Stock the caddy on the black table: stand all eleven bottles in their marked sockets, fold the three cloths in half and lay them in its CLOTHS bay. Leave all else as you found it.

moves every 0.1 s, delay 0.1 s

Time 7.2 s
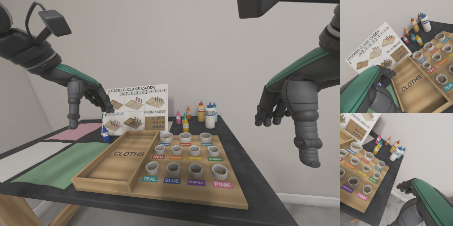C518 R545530291500600499523500597096t515488623i521606624m504606625r487607622l472604602e610511227 L447523321500600499477499403096t515512623i521394624m504394625r487393622l472396602e384526261 E515496

hold
E510509
E535530
E567557
E591578
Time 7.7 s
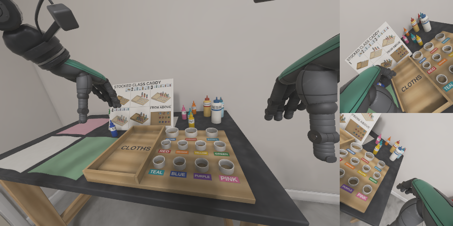C522 R550529288500600499530500595096t515488623i521606624m504606625r487607622l472604602e610509220 L454521325500600499470499405096t515512623i521394624m504394625r487393622l472396602e387524269 E519500

E595582
E577567
hold
hold
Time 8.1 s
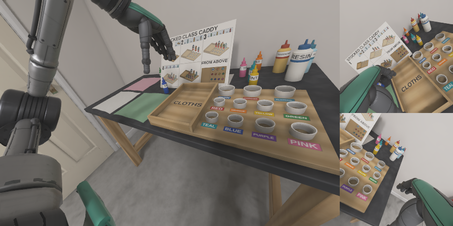C535 R570523268500600499561500579096t515488623i521606624m504606625r487607622l472604602e603503183 L493515336499600499439499421096t515512623i521394624m504394625r487393622l472396602e412518307 E540518

hold
hold
hold
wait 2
R500498499 L500498499
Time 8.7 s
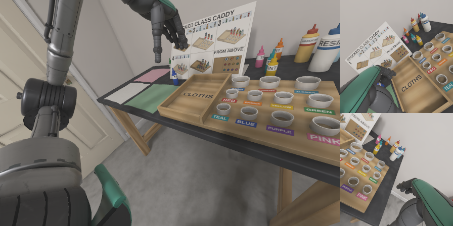C536 R572523266500600499565500576096t515488623i521606624m504606625r487607622l472604602e601503179 L498515336499600499435499424096t515512623i521394624m504394625r487393622l472396602e415518311 E543520

R499493499e501500503 L499493499e502498501
R498487498e501496504 L498486498e503494501
R498481498501500499500e500490503 L498480498501500499500e502488500
R499476498e498484501 L498476498e502482499
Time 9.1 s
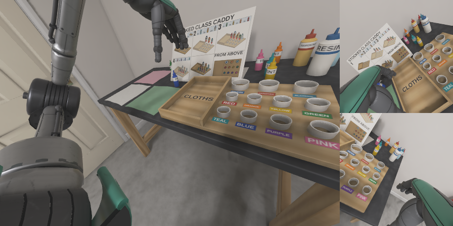C536 R573522266500600500565500576096t515488623i521606624m504606625r487607622l472604602e602506181 L499514337500600500435499424096t515512623i521394624m504394625r487393622l472396602e418520313 E543520

R499473498e496481501 L499473498e504478499
R500477499e496482501 L500477499e503480498
R501481501e496482499 L501480500e501481498
R501481501e496481498 L500480501e500480497
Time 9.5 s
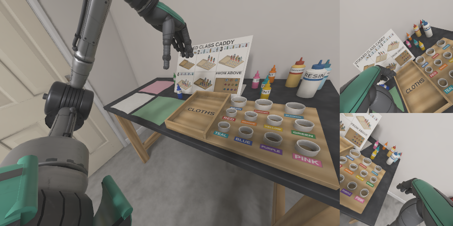C533 R578525270501600500566499575096t515488623i521606624m504606625r487607622l472604602e605512186 L505517342500600500434500425096t515512623i521394624m504394625r487393622l472396602e425525319 E543520

R500478500e495479498 L499478500e500478496
R499479499e495480497 L500479499e500479497
R500484499e496484498 L500484500e500484497
R501486500e497486498 L501486501e500486497
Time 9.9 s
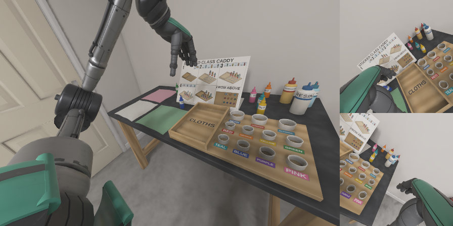C531 R582528274501600500566499575096t515488623i521606624m504606625r487607622l472604602e606515188 L510520347500600500433500425096t515512623i521394624m504394625r487393622l472396602e429528323 E543520

R501483501e496483498 L501483501e501484497
R500481500e496482498 L500481500e501483497
R499480500e496481499 L500480499e502482497
R500479500e495479498 L500479500e501479496
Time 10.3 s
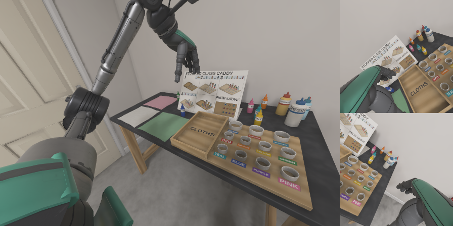C529 R586531278501600500567499574096t515488623i521606624m504606625r487607622l472604602e608519191 L514523351500600500433500426096t515512623i521394624m504394625r487393622l472396602e434532326 E543520

R501480500e495479498 L500480501e501480496
R501480501e495480498 L501480501e504482497
R501482501e496482499 L501482501e504483498
R501484500499500500500e497485500 L501484501500500501500e504486498
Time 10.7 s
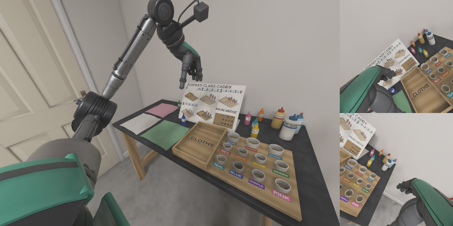C527 R590533282501600500567499574096t515488623i521606624m504606625r487607622l472604602e609521194 L518526355500600500433500426096t515512623i521394624m504394625r487393622l472396602e439535329 E543520

R501487501e497485499 L501486501e503486497
R500491501e498488499 L501491500499500500500e502491498
R500497500e500497500 L500498500e504499500
L500501501
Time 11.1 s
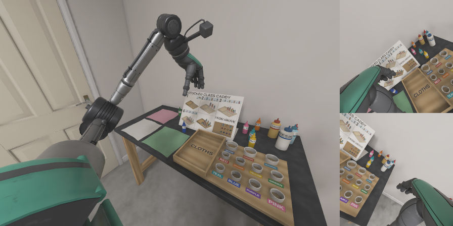C526 R593538285500600499567500574096t515488623i521606624m504606625r487607622l472604602e611524196 L522530359500600499433499426096t515512623i521394624m504394625r487393622l472396602e443539332 E543520

R501500501
L501498500
hold
E499501
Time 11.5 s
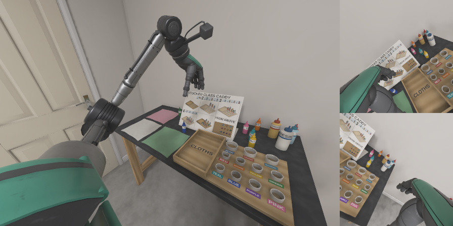C526 R593538285500600499567500574096t515488623i521606624m504606625r487607622l472604602e611525196 L522531359500600499433499426096t515512623i521394624m504394625r487393622l472396602e444539331 E543520

E484506
E455515
E422526
E398533
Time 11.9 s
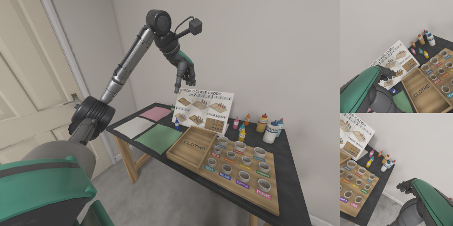C528 R586537294501600500559500580096t515488623i521606624m504606625r487607622l472604602e613524208 L508530360500600499440499420096t515512623i521394624m504394625r487393622l472396602e434538325 E537522

E393535
E408531
E439520
hold
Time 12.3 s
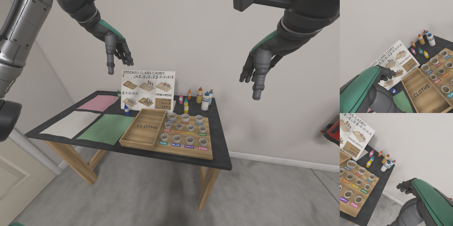C537 R550533324501600500521500598096t515488623i521606624m504606625r487607622l472604602e610519256 L452525352500600499479499402096t515512623i521394624m504394625r487393622l472396602e398534289 E513530

hold
hold
hold
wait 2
E500502
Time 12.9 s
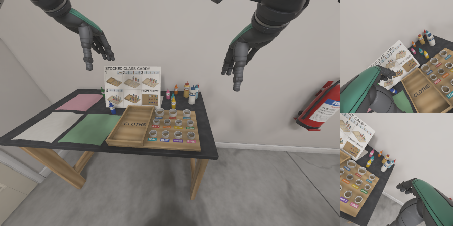C539 R543532327501600500514500599096t515488623i521606624m504606625r487607622l472604602e608519264 L443525348500600499486499401096t515512623i521394624m504394625r487393622l472396602e394534282 E509531

E496517
E489545
E481578
E475602
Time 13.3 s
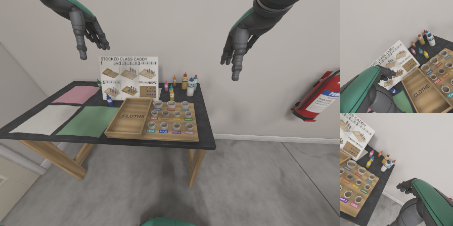C545 R541530329501600500512500599096t515488623i521606624m504606625r487607622l472604602e607516267 L440522348500600499488499401096t515512623i521394624m504394625r487393622l472396602e393531280 E507537

E473608
E477593
E484561
hold
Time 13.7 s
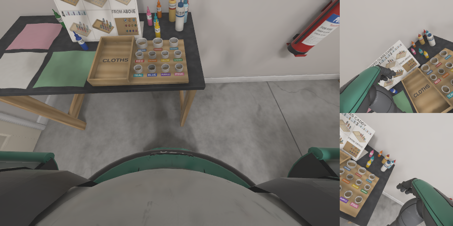C569 R530521339501600500501500600096t515488623i521606624m504606625r487607622l472604602e602508284 L428514347500600499498499400096t515512623i521394624m504394625r487393622l472396602e387522275 E501562

hold
hold
hold
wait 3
B501503500
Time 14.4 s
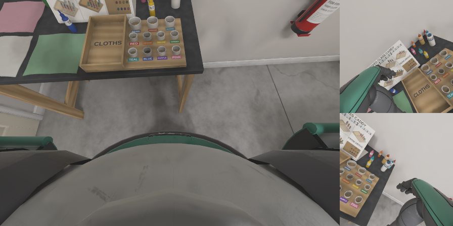C573 R528520341501600500499500600096t515488623i521606624m504606625r487607622l472604602e601507288 L426512347500600499500499400096t515512623i521394624m504394625r487393622l472396602e387521275 E500566

B504510500
B508517500
B512525500
B515532500
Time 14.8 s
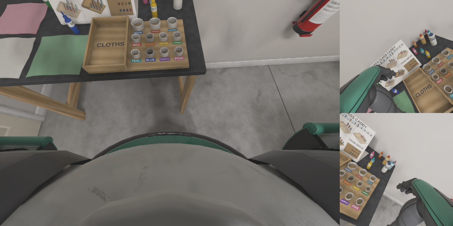C573 R528520341500600500499500600096t515488623i521606624m504606625r487607622l472604602e601507288 L425512347500600500500500400096t515512623i521394624m504394625r487393622l472396602e387521274 E500566

B517538500
B520544500
B523549500
B525554500
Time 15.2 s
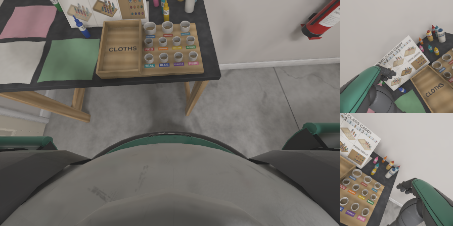C573 R528520341500600500499500600096t515488623i521606624m504606625r487607622l472604602e603507287 L425512347500600499500499400096t515512623i521394624m504394625r487393622l472396602e389521274 E500566

B526558501
B527561500
B529563500
B529564500
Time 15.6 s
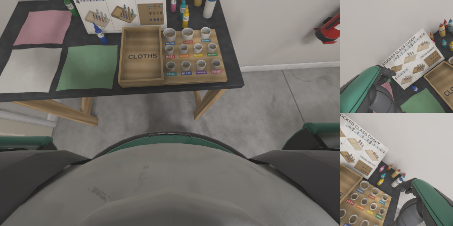C573 R528520341501600500499500600096t515488623i521606624m504606625r487607622l472604602e604507286 L426512347500600499500499400096t515512623i521394624m504394625r487393622l472396602e390521273 E500566

B530565501
B529565500
B529563500
B528561500
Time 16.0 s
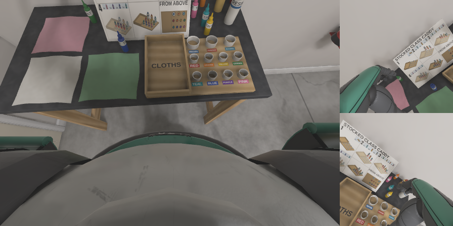C573 R528520341501600500500500600096t515488623i521606624m504606625r487607622l472604602e604507286 L426513347500600499500499400096t515512623i521394624m504394625r487393622l472396602e390521273 E500566

B527558500
B525555500
B522550500
B520544500
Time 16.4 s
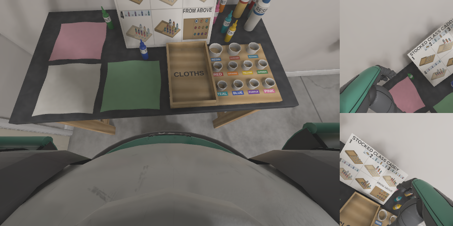C573 R528520341501600500499500600096t515488623i521606624m504606625r487607622l472604602e604507286 L426513347501600499500499400096t515512623i521394624m504394625r487393622l472396602e390521273 E500566

B518538500
L503498498500500501500 B515532501
B511526500
B508518500
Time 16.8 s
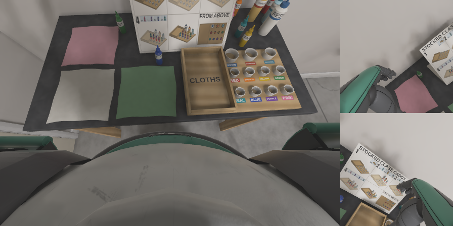C573 R528520341501600500500500600096t515488623i521606624m504606625r487607622l472604602e603507287 L425513347500600499500499400096t515512623i521394624m504394625r487393622l472396602e389521274 E500566

B505511500
hold
hold
hold
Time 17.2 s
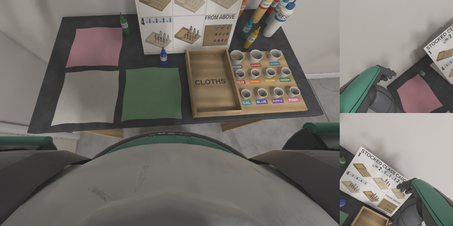C573 R528520341501600500499500600096t515488623i521606624m504606625r487607622l472604602e601507288 L425513347500600499500499400096t515512623i521394624m504394625r487393622l472396602e387521274 E500566

hold
hold
hold
E505488
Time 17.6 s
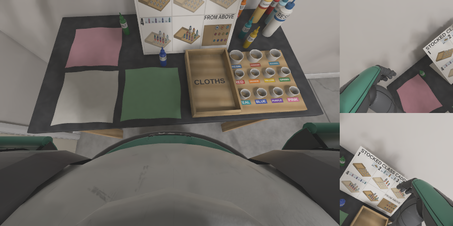C573 R528520341501600500499500600096t515488623i521606624m504606625r487607622l472604602e601507288 L425512347500600499500499400096t515512623i521394624m504394625r487393622l472396602e387521275 E500566

E514462
E526429
E535404
E537398
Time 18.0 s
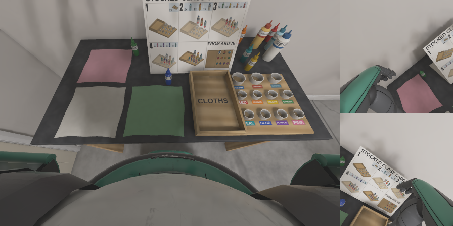C563 R535523336501600500506500600096t515488623i521606624m504606625r487607622l472604602e604510278 L433515348500600499494499400096t515512623i521394624m504394625r487393622l472396602e390524279 E504556

E532413
E521444
hold
hold
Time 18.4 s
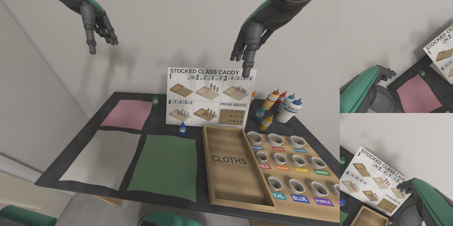C543 R548531326501600500518500598096t515488623i521606624m504606625r487607622l472604602e609517260 L448523351500600499481499402096t515512623i521394624m504394625r487393622l472396602e397532287 E511536

hold
hold
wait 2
L503505504500501500500t500498501i500502501m500503500r500503500l500502501
L506512509500503500500t500492501i500508501m500508500r500508500l500506503
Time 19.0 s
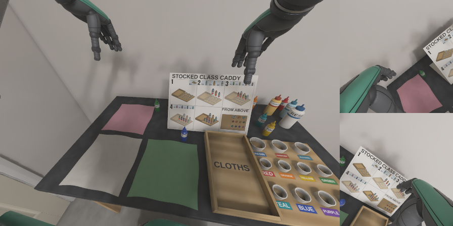C542 R548531326501600500519500598096t515488623i521606624m504606625r487607622l472604602e610518259 L449523351500600499481499402096t515512623i521394624m504394625r487393622l472396602e397532288 E512534

L509518514500505500500t500489501i500511501m500512500r500512500l500508504
L511523518500505500500t500488500i500512500m500512500r500512500
L513528522500506500500t500488500i500511500m500512500r500512500l500505502
L515533525501508500500t500488500i500511500m500512500r500512500l501508503
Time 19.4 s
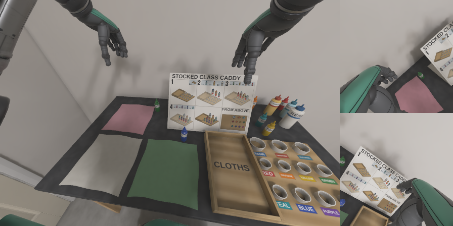C542 R548531326501600500519500598096t515488623i521606624m504606625r487607622l472604602e610518259 L453531357500600499475499403079t515500624i521407626m504406625r488406622l472403606e399535289 E512534

L517535526501508500500t500494500i500502500m500501500r500506500l501509502
L517535526501508500500t500485500i500506500m500503500r500505500l500509502
L517534526500508500500t500497500i500503500m500504500r500502500
L517534527500508499500t500491500i500506500l500502500
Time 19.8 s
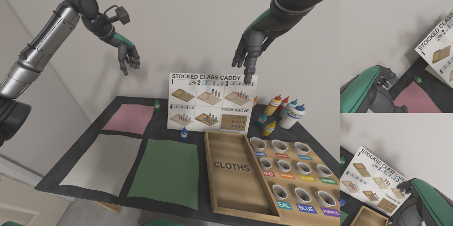C542 R548531326501600500519500598096t515488623i521606624m504606625r487607622l472604602e610518259 L460545368499600499463499407058t515488624i521415626m504414625r488416622l473414609e403541292 E512534

L517535527501508499500t500504500i500501500
L516535526501508500500
L516534526501508500500
L517534526501508500500e520507509
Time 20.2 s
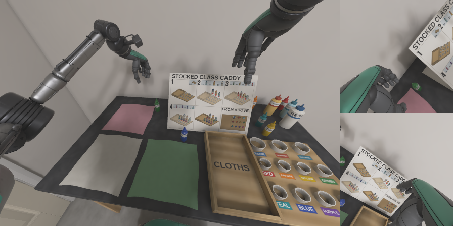C542 R548531326501600500519500598096t515488623i521606624m504606625r487607622l472604602e610518259 L467561379500600499452499412052t515486625i521419626m504419625r488418622l473416609e410546297 E512534

L516535525501508500500
L514535522501507500500
L511536516501504500500
L509533510
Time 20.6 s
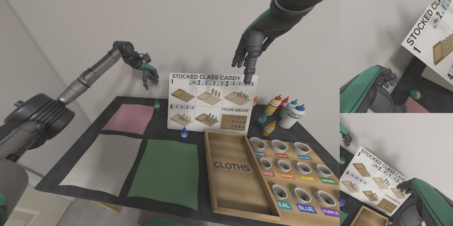C542 R548531326501600500519500598096t515488623i521606624m504606625r487607622l472604602e609518259 L474576390500600499442499418053t515487624i521419626m504419625r488418622l473416609e420549301 E512534

L506526506
L503519504
L502516502
L502513501
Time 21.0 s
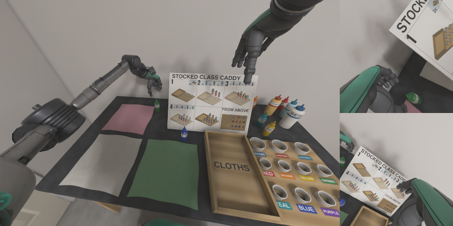C542 R548531326501600500519500598096t515488623i521606624m504606625r487607622l472604602e610518259 L476588393500600500441500419053t515487624i521419626m504419625r488418622l473416609e424554301 E512534

L501507501
hold
hold
hold
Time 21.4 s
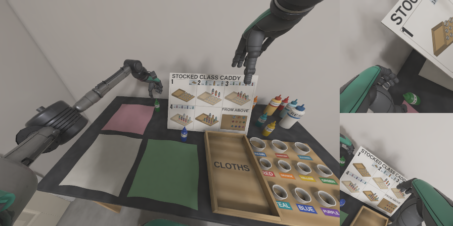C542 R548531326501600500519500598096t515488623i521606624m504606625r487607622l472604602e610518259 L477592394500600500441500419053t515487624i521419626m504419625r488418622l473416609e424555301 E512534

hold
hold
L500499499
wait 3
L500506500
L500514500
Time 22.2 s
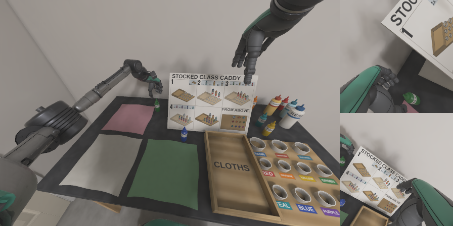C542 R548531326501600500519500598096t515488623i521606624m504606625r487607622l472604602e610518259 L477592394500600500441500419053t515487624i521419626m504419625r488418622l473416609e424555301 E512534

L500522500
L501526500500501500500
L501529500
L501528500500500499500
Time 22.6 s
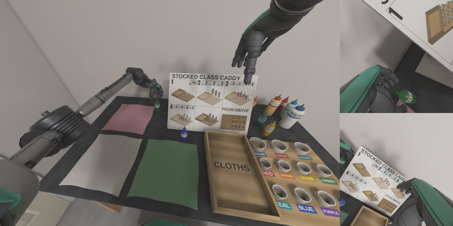C542 R548531326501600500519500598096t515488623i521606624m504606625r487607622l472604602e610518259 L477602394500600500441500419053t515487624i521419626m504419625r488418622l473416609e425558300 E512534

L500521500
L499512500
L500504500500500500500
hold
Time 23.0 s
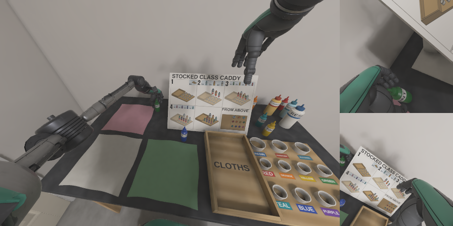C542 R548531326501600500519500598096t515488623i521606624m504606625r487607622l472604602e610518259 L477610394500600500441500419053t515487624i521419626m504419625r488418622l473416609e426562300 E512534

L500499499
hold
hold
Lt500497500i500503500m500503500r500503500l500503500
Lt500492500i500508500m500509500r500508500l500509500
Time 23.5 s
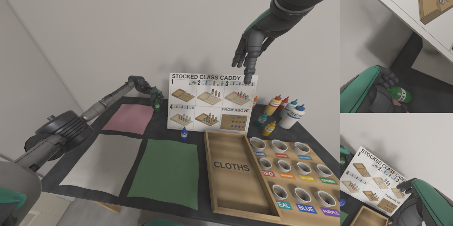C542 R548531326501600500519500598096t515488623i521606624m504606625r487607622l472604602e610518259 L477610394500600500441500419053t515487624i521419626m504419625r488418622l473416609e426562299 E512534

Lt500488500i500512500m500512500r500512500l500512500
Lt500489500i500513500m500512500r500512500l500512500
Lt500491500i500506500m500505500r500505500l500505500
Lt500497500i500504500m500504500r500505500l500504500
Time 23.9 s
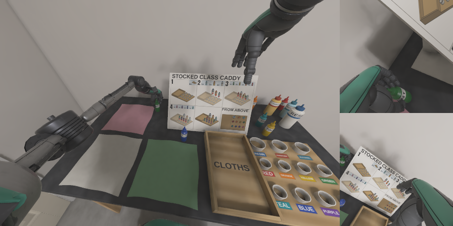C542 R548531326501600500519500598096t515488623i521606624m504606625r487607622l472604602e610518259 L477610394500600500441500419030t515476625i521431626m504431626r488430622l473429609e426562299 E512534

Lt500500499m500501499r500505500l500504500
Lt500496498i500505498m500502499r500507500l500506500
Lt501490497i500506498m500502499l500505500
Lt501490498
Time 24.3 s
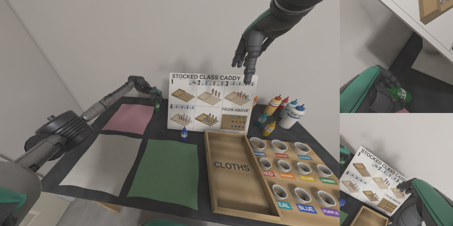C542 R548531326501600500519500598096t515488623i521606624m504606625r487607622l472604602e610518259 L477610394500600500441500419026t515475624i521435626m504434625r488436622l472435609e426562299 E512534

Lm500502499
Li499506499m500503500r500501500
Lm500503499
Lt501491498i500507498m500504499r500501500l500501500
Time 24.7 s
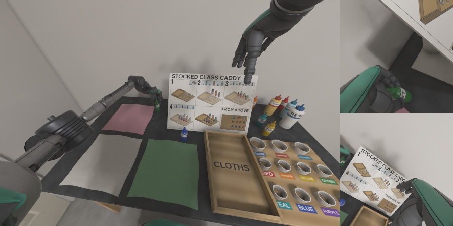C542 R548531326501600500519500598096t515488623i521606624m504606625r487607622l472604602e610518259 L477610394500600500441500419024t515473624i521434625m504434625r488439622l472438609e426562299 E512534

Lt501490498i500508498m500504499r500501500
L500498500
L500492500t501489498e498494502
L500484500
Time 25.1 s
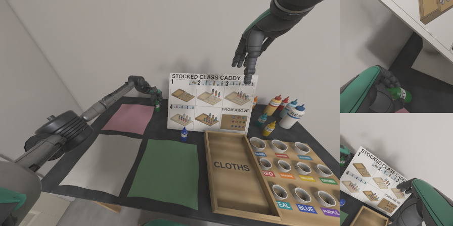C542 R548531326501600500519500598096t515488623i521606624m504606625r487607622l472604602e610518259 L477610394500600500441500419023t515473624i521435625m504435625r488440622l472438609e426562299 E512534

L500475500
L500468498t501492498i500506499
L499463492t501493498i500505499m500503499
L497462485t500494499
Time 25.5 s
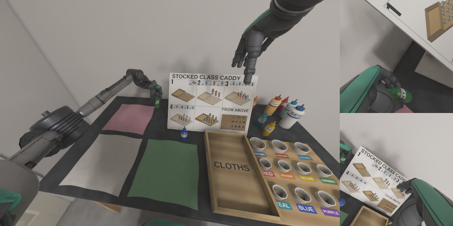C542 R548531326501600500519500598096t515488623i521606624m504606625r487607622l472604602e610518259 L477600394500600500441500419023t515473624i521435626m504435625r488440622l472438609e424558300 E512534

L494464476t500495499i499504499m500502499
L493468468
L492471463t500495499e469493486
L492471462i500503499e470491486
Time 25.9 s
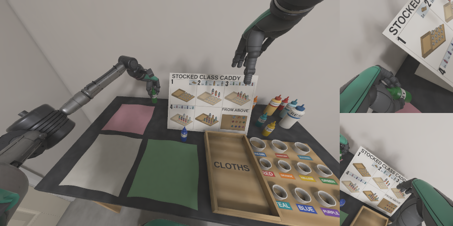C542 R548531326501600500519500598096t515488623i521606624m504606625r487607622l472604602e610518259 L475585384500600500441500419024t515474624i521435626m504435625r488440622l472438609e415555297 E512534

L494472461
L496475460
L499478459t500494499i500504499
L501483457t500493499
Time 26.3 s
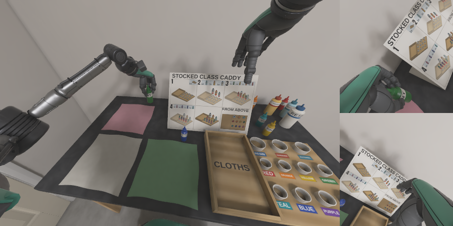C542 R548531325501600500519500598096t515488623i521606624m504606625r487607622l472604602e610517259 L473573367500600501441501419024t515474624i521435626m504435625r488440622l472438609e403552291 E512534

L505486456
L508489455
L509491456t501494499
L508492458t501495499
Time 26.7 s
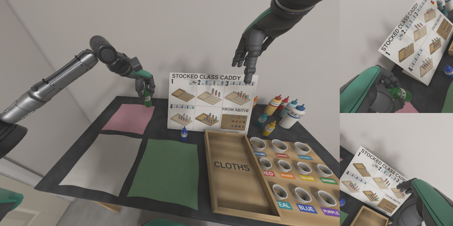C542 R548531325501600500519500598096t515488623i521606624m504606625r487607622l472604602e610518259 L475566349500600500441501419024t515474625i521435626m504435625r488440622l472438609e395550285 E512534

L507493464t501496499
L506495470t500496499i499503499e494493494
L505496478
L503497485500500500500t500494499
